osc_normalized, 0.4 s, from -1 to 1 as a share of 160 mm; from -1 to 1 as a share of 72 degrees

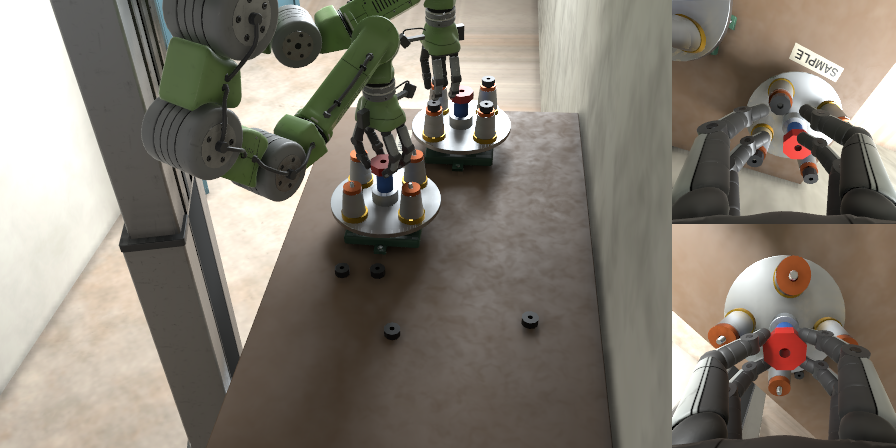R 302 49 150, 0 0 -100, 65 -76 0, 30, tips 19 -22 146, 18 24 146, -18 24 146, -18 -22 146. L 450 263 178, 0 0 -100, -14 99 0, 33, tips 19 24 146, 18 -25 146, -18 -25 147, -18 24 146. Base. Camera 200 -1133 960, 0 78 -63, 99 -7 -8

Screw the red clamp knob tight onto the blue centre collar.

[0.005, -0.005, -0.002, -0.001, 0.004, -0.684, 0.76, 0.000, 0.000, 0.000, 0.000, 0.000, 0.000, 0.000, 0.000, 0.000, 0.000, 0.000, 0.000, 0.000, 0.000, 0.000, 0.000, 0.000, 0.000, 0.48, 0.000, 0.000, 0.000, 0.000, 0.000, 0.000, 0.000, 0.000, 0.000, 0.000, 0.000, 0.000, 0.000, 0.000, 0.000]
